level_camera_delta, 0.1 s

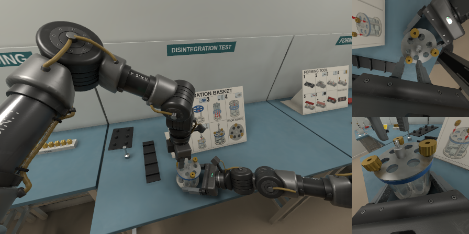R 53 567 338, -88 39 28, 31 0 95, 95. L 14 467 346, 0 100 0, 24 0 -97, 31. Base. Camera 583, 0 59 80, 100 0 0

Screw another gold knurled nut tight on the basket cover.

R500500500500500500490 L508488493500438500500 B500500500
